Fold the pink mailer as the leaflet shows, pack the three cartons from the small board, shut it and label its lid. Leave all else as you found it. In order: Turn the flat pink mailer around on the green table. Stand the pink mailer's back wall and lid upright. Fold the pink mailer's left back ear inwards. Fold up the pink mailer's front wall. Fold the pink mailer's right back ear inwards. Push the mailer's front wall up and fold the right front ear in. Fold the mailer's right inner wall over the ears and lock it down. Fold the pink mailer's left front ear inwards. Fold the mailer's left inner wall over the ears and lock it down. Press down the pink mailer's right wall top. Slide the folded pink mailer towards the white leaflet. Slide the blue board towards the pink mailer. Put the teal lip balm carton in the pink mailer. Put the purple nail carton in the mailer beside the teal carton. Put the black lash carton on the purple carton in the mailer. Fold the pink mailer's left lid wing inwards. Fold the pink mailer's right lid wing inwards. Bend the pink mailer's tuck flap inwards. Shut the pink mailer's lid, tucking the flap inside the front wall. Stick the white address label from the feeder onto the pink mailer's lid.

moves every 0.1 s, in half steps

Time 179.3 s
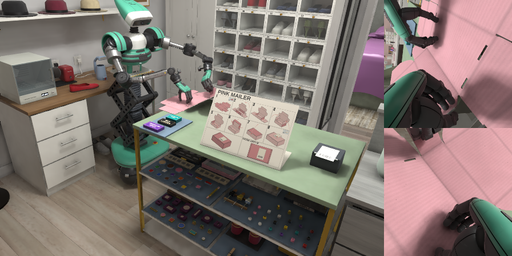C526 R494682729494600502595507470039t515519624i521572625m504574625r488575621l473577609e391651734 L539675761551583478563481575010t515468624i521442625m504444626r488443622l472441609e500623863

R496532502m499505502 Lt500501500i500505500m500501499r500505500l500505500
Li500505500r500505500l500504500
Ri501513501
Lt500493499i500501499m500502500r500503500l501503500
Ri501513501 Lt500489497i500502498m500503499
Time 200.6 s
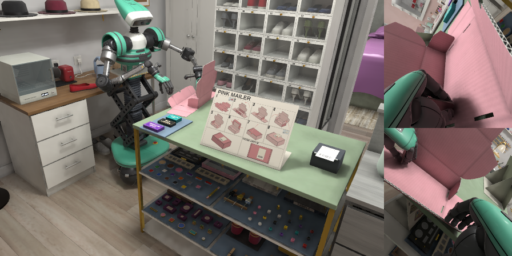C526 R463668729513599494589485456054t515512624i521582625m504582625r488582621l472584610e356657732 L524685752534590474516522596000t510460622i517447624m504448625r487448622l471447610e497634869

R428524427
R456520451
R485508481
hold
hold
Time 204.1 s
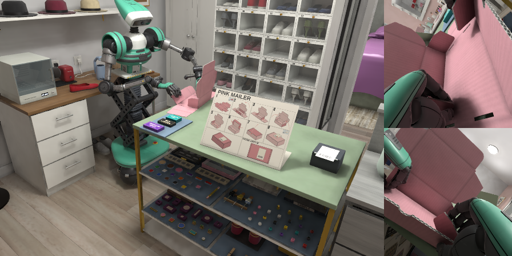C526 R479675728556578473570437466029t515528625i521580625m504564626r488565621l472572610e352673758 L524685752534591474516522596000t510460622i517447624m504448625r487448622l471447610e497634869

R497510508t500505500m500501500r500495500l500495500
R497510506r500495500l500495500
Rt501510497i500494500m500497499r500504500l500498500
Rt501516494i500490499m500493498
Rt501518493i500489499m500492498
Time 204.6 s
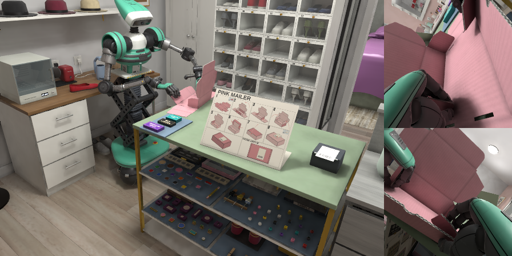C526 R478676730556578473570437466021t516535624i521577625m504564626r488562621l472567610e351674760 L524685752534590474516522596000t510460622i517447624m504448625r487448622l471447610e497634869

Rt501510496i500496499
Rt501506498i500497499m500493498r500498500l500498500
Rm501492497l500497500
L499528503
Rt501507498i500498500r500498500 L501518502
R501502502500502500500t501506498i500499500 L502510499
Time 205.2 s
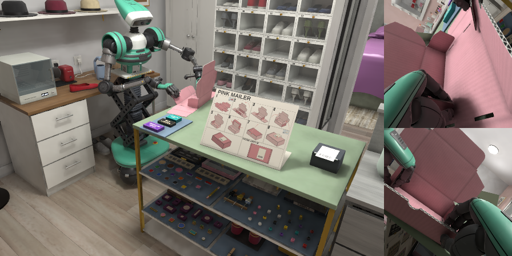C526 R478676730556578473570437466007t516542622i521568624m505560625r488563621l472565610e351674760 L524685752534591474516522596000t510460622i517447624m504448625r487448622l471447610e497634869

R493502513500508500500i500499500m500493498 L498510501502498504500
R487500527500514500500t501508497i500498500m500492497l500499500 L493510504
R483500536500516500500e499514562 L490510507
R481500537500516500500i500499500 L489510508
R482500534501518502500t501511496i500498500m500491496e497508554 L488510507
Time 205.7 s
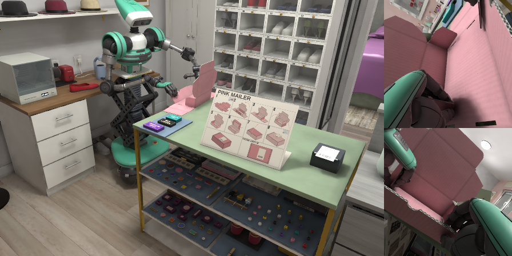C526 R474676736553578467566437459005t516542622i521566624m504560625r488562621l472563610e350677772 L523685753533591475515521597000t511460622i517448624m504448625r487448622l471446610e497634869

R483500532501516502500t501508497i500501500e496504540 L489512506
R490500519500510500500t501507498i500501500r500499500l500499500e497500520 L493524504
Rt501509497i500499500m500490496r500498500e499500507 L496536502
R500502500500502500500t502513495i500497499m501489495 L499538503
R502502499t502517493i500495499m501488495
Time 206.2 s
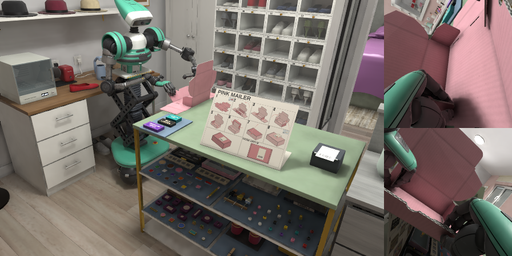C526 R472676740551578463563437454005t516542622i521564624m504560626r488560621l472563610e350677778 L521685754534591474516522596000t510460622i517448624m504448625r487448622l471445610e497634870

Rt502519491i500494498m501486494 L501538502
Rt503522489i500493498m500485493
Rt503524487i500492497m500483492
Rt502519491i500494498m500487494
R502498499499498498500t501506498i500498500m501496499
R501498497498498496500t500499500i500501500m501501500r500501500l500501500
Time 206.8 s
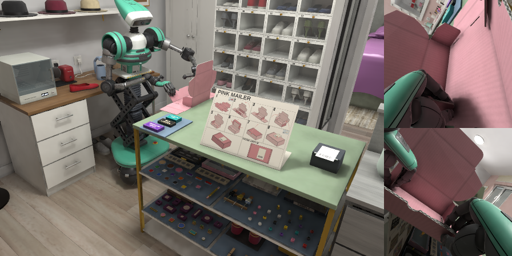C526 R472677740550578463563437454003t515543622i521562623m503560626r488560621l472562610e350677778 L521685754534591475516521596000t510460622i517448624m504448625r487448622l471445610e497634870

R501500497497498495500t500498500i500502500m501501500r500502500l500502500
R502500499497498495500t500498500i500502500m501502500r500503500l500503500
R502500499497498495500t500498499i500503500m501502499r500503500l500503500
R500498500495496496500t500492500i500507501m500507499r500506500l500507500
R484478508496498497500t500482501i500516501m500512499r500510500l501510500
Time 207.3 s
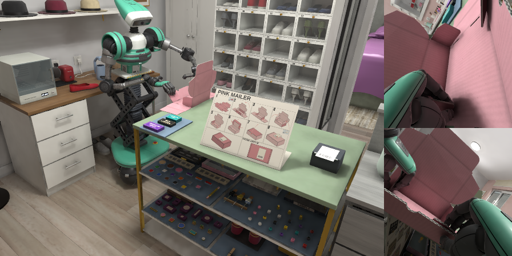C526 R471676741555574461561432458013t515539622i521568624m505564626r488564621l472567610e347677779 L521685754534591475516521596000t510460622i517448624m504448625r487448622l471445610e497634870

R470454516500500500500t500477502i500524501m500514500r500511500l500513500
R467450502507498510500t500476502i500528499m500516500r500515500l500517500e482492462
R474462477516494521500t500478501i500522500m500517500r500515501l500518498
R477474456519490528500t500480500m500518499r500517501l500517496
R471482445519490528500t500481499i500511497m500518499r500520500l500514495
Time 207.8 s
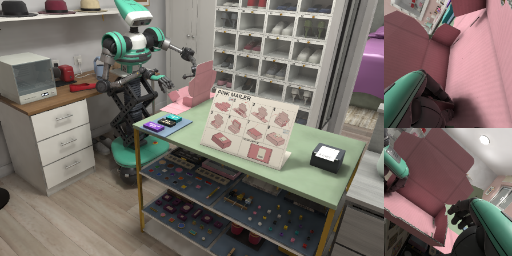C526 R463666740550580468567440456071t515508625i521601625m504586626r488584622l472589609e344674767 L521685754534591475516521596000t510460622i517448624m504448625r487448622l471445610e497634870

R456494435511490517500t500482498i500513494m500518499r500518499l500513493
R442506424501488502500t500482495i500516491m500518497r500520495l500512493
R433520416495488491500t499485493i500516489m500516494r500515495l500514491
R432530414493490488500t500489494i500509493r500512495
R439554424493496486500i500503498r500507496
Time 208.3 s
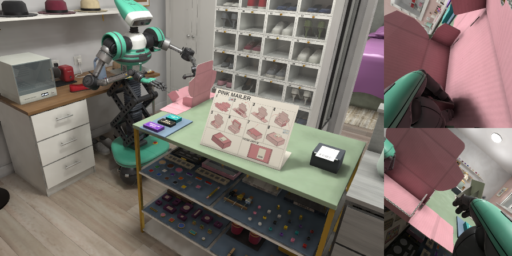C526 R447668720549583475574445462096t515480618i521622613m504615620r488613618l472611598e325662755 L521685754534591475516521596000t510460622i517448624m504448625r487448622l471445610e497634870

R452578435492498484500i500498502r500504498
R469602455490500481500i500496503
R485614472488500477500i500495503
R501618484487498475500i500495503
R513614486488492477500
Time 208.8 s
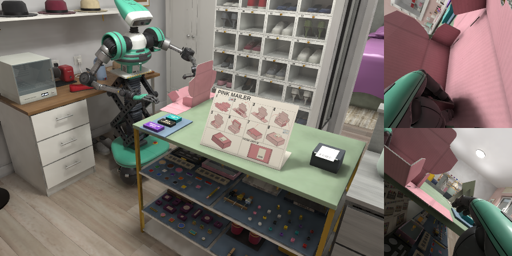C526 R440692709564570468563428469096t515477617i521618616m504617619r488617616l472612596e319662766 L521685754534591475516521596000t510460622i517448624m504448625r487448622l471445610e497634870

R531592477494488485500
R542564464499488494500
R545526461500490500500
R539496466501490502500
R525458475502492504500
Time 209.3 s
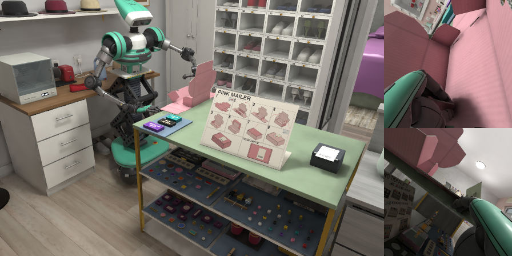C526 R449704702572564473560423478096t515477617i521616618m504617619r488617616l472612596e330665755 L521685754534591475516521596000t510460622i517448624m504448625r487448622l471445610e497634870

R517430484504494507500
R525412491506496515500
R537404494508498519500m499501500r498507497
R541412510508500519500r499501499
R541420526506502515500i500501500
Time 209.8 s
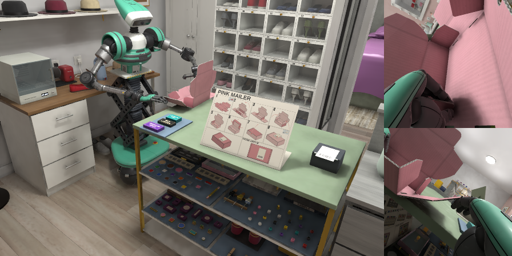C526 R455684701565573478569432476096t515477617i521615618m504617619r487618615l472612596e327654741 L521685753534591475515521596000t510460622i517448624m504448625r487448622l471446610e497634870

R541430544503504510500
R542440557501506506500
R545454569502508504500i500501500
R548464574501508502500i501501500
R549484580499512498500e558566567
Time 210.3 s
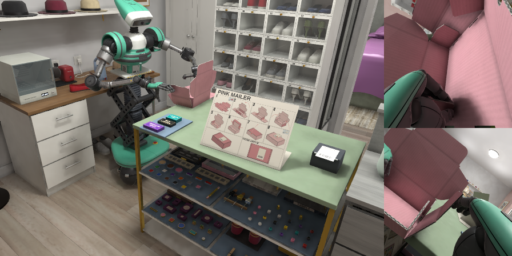C526 R465669717559577476571436471096t515477617i520616618m504617619r487617615l472612596e336663746 L521685753534591474515521596000t510460622i517448624m504448625r487448622l471446610e497634870

R545496576498516496500e559566586
R531502549499512498500e540544567
hold
hold
Ri502501499
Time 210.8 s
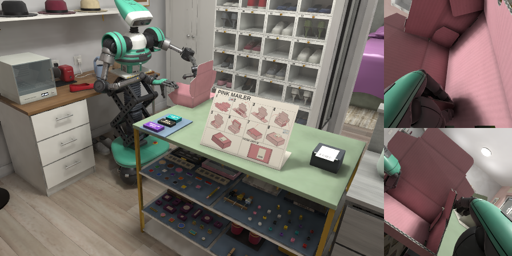C526 R470668728558576471567435466096t515477617i520616618m504617619r487617615l472612596e344672758 L521685753534591474515521596000t510460622i517448624m504448625r487448622l471446610e497634870

Ri503501499
R506504499498500501500
R515500499497510499500i503500500
R524496499499518498500
R543496500503516505500
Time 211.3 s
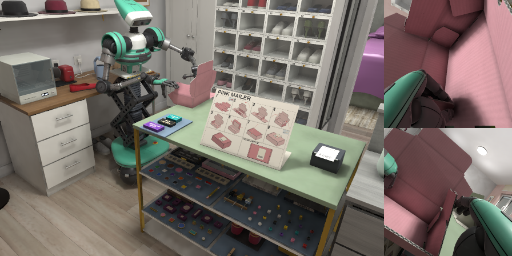C526 R472667728557575466564433462096t515477617i521616618m504617619r487617615l472612596e348674763 L521685753534591475515521596000t510460622i517448624m504448625r487448622l471446610e497634870

R557500497508508516500
R564494484515500524500
R566490472518494529500
R565490465519490531500i502499501
R558498469518490529500
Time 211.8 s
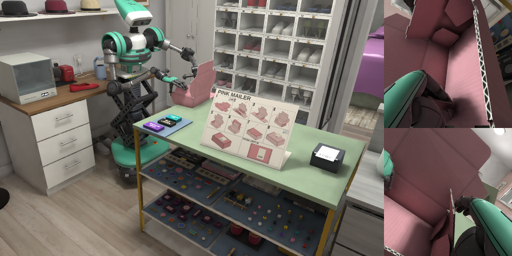C526 R486665724541588475576452455096t515477617i521617617m504617619r487617615l472612596e371672754 L521685753534591474515521596000t510460622i517448624m504448625r487448622l471446610e497634870

R537502480512492519500t500501501
R518504491i502498501
hold
hold
R515504490502492504500
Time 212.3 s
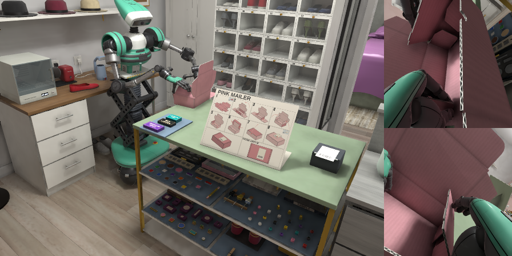C526 R490665722535592481581461456096t515476617i522617618m504617619r487617615l472612596e378668750 L522685753534590474515522596000t510459622i517447624m504448625r487448622l471446610e497634870

R523508483505484509500t501502501
R522516486508480519500i501499501
R518524495511480526500t500503501
R514526501510480528500
R513524507510478528500
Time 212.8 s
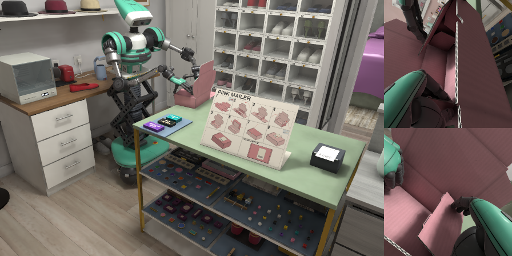C526 R493668721524597491591474466096t516476617i522616618m504617619r487617615l472612596e384662744 L522685753534590474515522596000t510459622i517447624m504448625r487448622l471447610e497634870

R512522510510476528500
R510524511510476531500i499500500
R507528510508480532500i499501499m502497501
R505528509507484535500t499502500i499501499m502496501
R501528506509494534500r501497502
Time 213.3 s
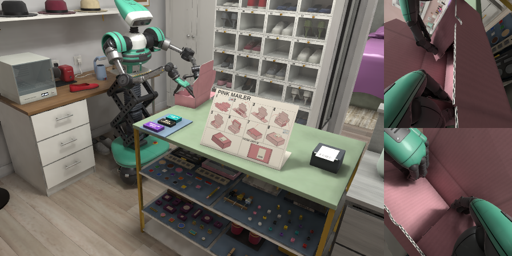C526 R493673725497600500599503485096t515478617i522616618m504617619r487621613l472612596e394655740 L522685753534590474515522596000t510459622i517447624m504448625r487448622l471447610e497634870

R497526499507502530500m499500500r500495503e530468489
R491520491505510522500m499501500e514478488
R485512485502510512500t500499500r499495503e499490489
R476508488502496504500r499495502l498502499
R468506487501478497500l498501499
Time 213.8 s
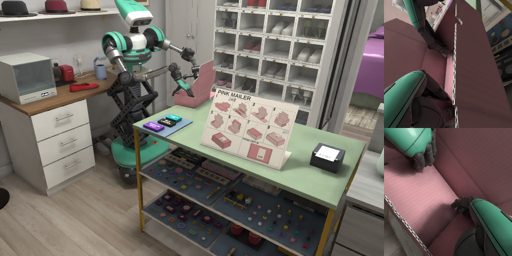C526 R491676724481598503597519483096t514478617i521616618m504617619r488617616l473615594e397651738 L522685753534590474515522596000t510459622i517447624m504448625r487448622l471447610e497634870

R474506480501470493500t501499500l498500500
R485508476501470493500r499499501l498497502
R494508480500482496500r499499501l498497503
R498506488501494497500
Rl498497503
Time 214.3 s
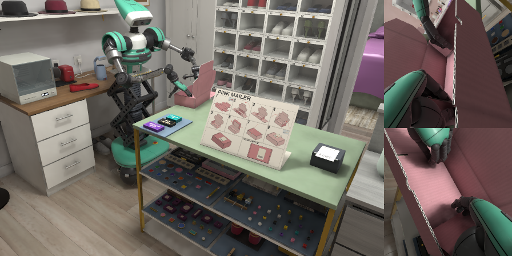C526 R486677721486599499599514506096t515477617i521616618m504617619r488616616l472617593e392652735 L522685753534590474515522596000t510459622i517447624m504448625r487448622l471447610e497634870

Rr498499500l498496504
R503506492500502500500t500503502i500497502m500497502r499496502
R501504486502488499500t500508505i500492505m500492505r499491505l499492506
R500504479503476496500t500512506i500488507m500488506r500488505l499489509
R500504475503468494500i500488506m500488504r500488504l500489508
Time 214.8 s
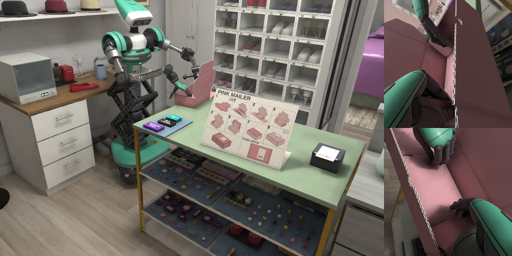C526 R486676720488599498598512516096t515483621i521610622m504610624r488611619l473611597e392650734 L522685753534590474515522596000t510459622i517447624m504448625r487448622l471447610e497634870

R500506475503466494500t500511503i500487503m500488502r500488502l499490507
R501506477502466495500t500511501i500489501m500489500r499503499l499501499
R500506479502466495500t500508501i500489500m500488500r499505499
R499508480503466494500t500502500i500489500m500488500
R500510482506466494500t500500501i500488500m500500501
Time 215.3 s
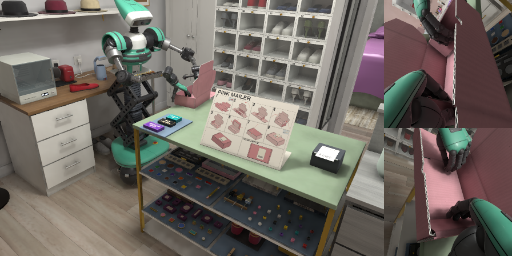C526 R486677716495600497588506546081t515497624i521591625m504595625r487610620l473607601e394647732 L522685753534590474515522596000t510459622i517447624m504448625r487448622l471447610e497634870

R501510486506466494500t500506500i500488500m500502500r500501500
R502510487504464495500t500512500i500490500
R503510489503464496500i500501500
R504510491503464496500t500510500
R505510493502462499500t500511500
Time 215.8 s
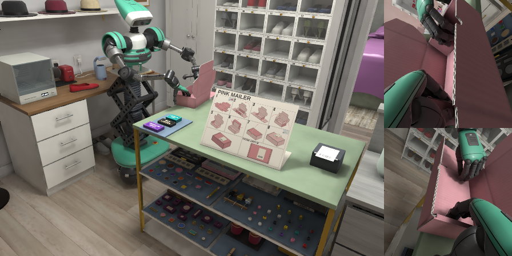C526 R486678713500600500569500572068t515508624i521586625m504597625r487611620l473607601e400640732 L522685753534590474515522596000t510459622i517447624m504448625r487448622l471447610e497634870

R507510496500464500500t500507500i499493500m500497500r500498501l499498502
R516510501500466500500t501517498i499484499m500493500r500496501l499497502
R522510504500472500500t502527494i499478498m500490500r500494502l499497502
R518506504500482500500t502528493i500481497m500491500r500495502
Rt502526490i500477495m500485498
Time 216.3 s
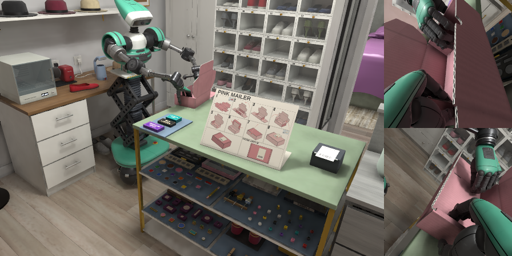C526 R490680715500600500547499588029t517536621i521573625m504588625r487606621l472604603e413627735 L522685753534590474515522596000t510459622i517447624m504448625r487448622l471447610e497634870

Rt498480504i500503501m500489500r500476501l500488505
Rt498475504i500504501r500476501l501475506
Rt498484504i500502500m500500501r500503499l500495502
R505506497m500496500r500510499l500508497
R506506499t500508499i500496499m500499500r500505498l500510498
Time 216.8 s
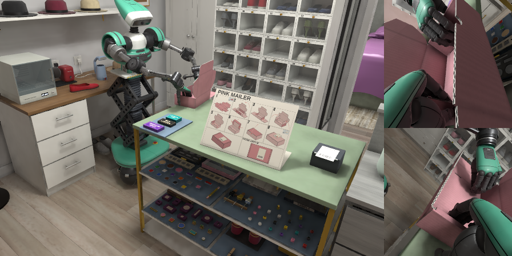C526 R490680714501600500547500588044t515519624i521577625m504578625r487597623l472593607e413626736 L522685753534590474515522596000t510459622i517447624m504448625r487448622l471447610e497634870

Rt502521496i499489499m500495499r500490499l501497502
R504504500t503532490i499483497m500493498r500485499l500488504
Rt503530489i499482496m500492498r500483500l500484503
Rt502523490i500481495m500490498r500484500l500483501
Ri500480495r500486500l500484499
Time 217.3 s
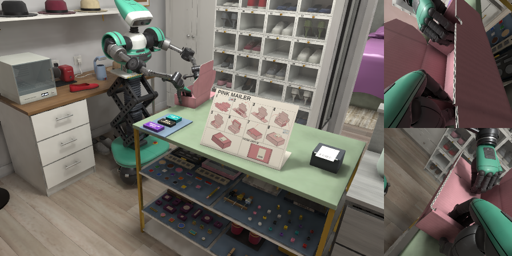C526 R490680715501600500547500588021t516536621i521572625m504572624r487576622l473580610e413626736 L522685753534590474515522596000t510459622i517447624m504448625r487448622l471447610e497634870

Rt503522490m500490498r500490500
Rt503524489i499481495r500494500l500493500
Rt503525489i499482495m500493498r500496500l500496500
Rm500494499r500496499l500496500
R507504501t503525489i499484495m500494499r500495499l500496500
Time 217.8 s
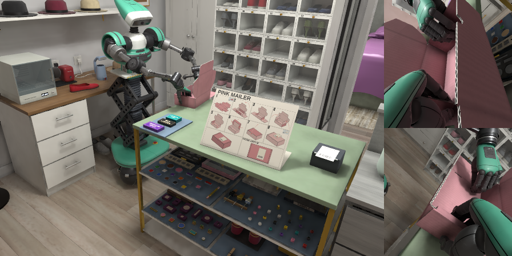C526 R490680714500600500547500588009t516540621i521563624m504565623r487565621l473567609e413626736 L522685753534590474515522596000t510459622i517447624m504448625r487448622l471447610e497634870

R508506503t503524488m500494499
R509510504t503524488i499486495r500497499l500497500
R507516505i500487496m501495499r500497499l500497500
R507518505
R507520505
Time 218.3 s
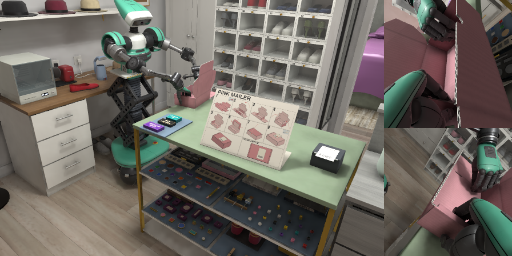C526 R489681714501600500547500588004t516542621i521560624m504561623r487562620l473563609e414625736 L522685753534590474515522596000t510459622i517447624m504448625r487448622l471447610e497634870

hold
Ri499486494m500495498
hold
Ri499486495
R505518509499504503500
R497518515499510503500
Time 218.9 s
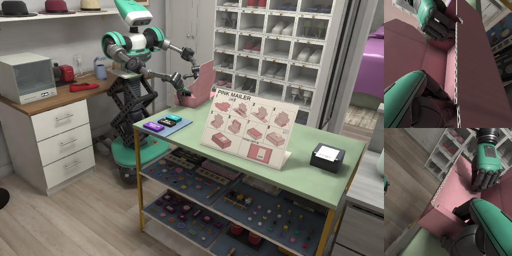C526 R489681714501600499549501587004t516541621i521559624m505560623r487561620l473562609e413627736 L522685753534590474515522596000t510459622i517447624m504448625r487448622l471447610e497634870

R489518522501512502500
R486516525504512503500
R486516525502514504500
R489516522501512502500
R493516517501508502500
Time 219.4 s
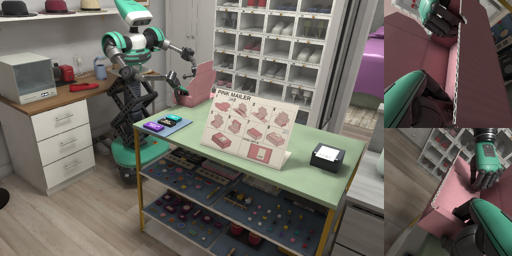C526 R485681718501600499558500581004t515541621i521559624m505561623r487562620l473562609e402641733 L521685754534591474516522596000t510460622i517448624m504448625r487448622l471445610e497634870

Rl500498500
hold
hold
Rt502513495i500493498m500498499r500499500l500499500 Lt508476489i503512495m500507496r501505498
Rt500501500i500499500m500499500r500500501l500501500 Lt508481492i503510496m500506497r501504498
Rt500499500i500501500m500501500r500501500 Lt507484494i503508497m500505497
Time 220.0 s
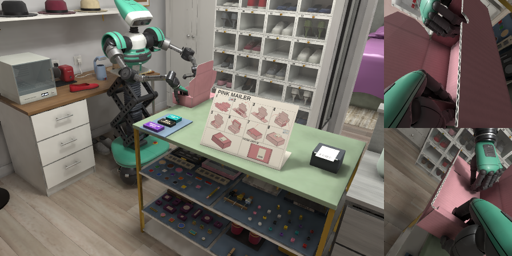C526 R485681719500600499559500581006t515539622i521560624m504561623r487562621l472562609e400642733 L522685753534590474516522596000t511461622i519449624m503448625r488448622l472445610e497634870

Rt500499500i500502500m500502500r500502500l500502500 Lt506486495i501507498m501504498
Rt501499499i500503500m500503500r500503499l500503500 Lt505487496i501505498r500503499
Rt501499499i500503500m500503500r500504500l500504500 Lt505488497m501503499l501504499
Rt501498499i500503500m500503500l500504500 Lt505489497i500504499
Rt501498500i500501500m500501500 Lt505490497i500504499
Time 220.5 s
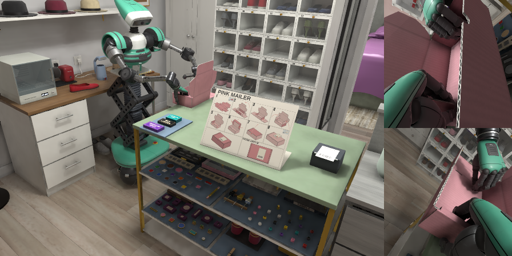C526 R485682720500600500559500581014t515535621i521564624m504565623r487566621l473567609e400643734 L521685753533591474515522596000t511462623i520449624m504448625r487448622l472445611e497634870

hold
hold
R504478495500498500500t500498500i500501500r500501500l500502500 Lt505491498i501503499
R507438492500494500500t500495502i500503501m500502501r500502500l500503500 Lm500502499
R514408488500490500500t500493503i500504501m500503502r500502501
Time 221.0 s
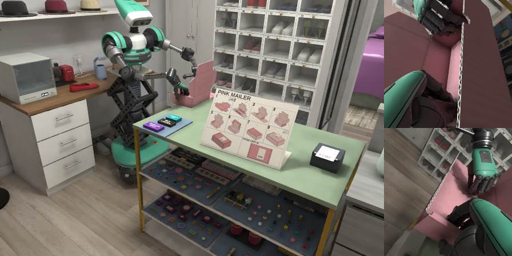C526 R485674719500600499557500582019t515531622i521565625m504565624r487568621l473570609e401641733 L522685753533591474515522596000t511462623i521449624m504448625r487448622l472445611e497634870

R521404484501488502500t500494503
R518426475501486502500t500496501
R509462461501484502500i500501500m500501500e532422492
R502498461501488502500e521442493
R499520473t500499500e508474498
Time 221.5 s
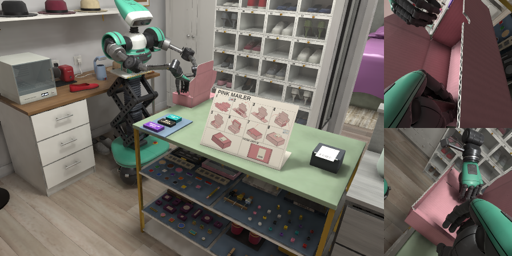C526 R487661712500600500547500588027t515526624i521568625m504568625r487568622l473570609e410623731 L522685753533591474515522596000t511462623i521449624m504448625r487448622l472445611e497634870

R502532490
R504532495500500500500
R504530498
R503534496
R502538495i500503501m499502501
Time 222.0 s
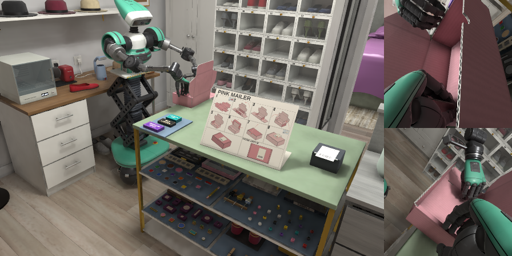C526 R487665712501600501547499588024t515526624i521565624m504565624r487568622l473570609e410623731 L521685753533590474515522596000t511462623i521448624m504448625r487448622l472445611e497634870

Ri500504502m499504502
hold
Ri501506503m499506502
Ri501507503m500506502
Rm500507503
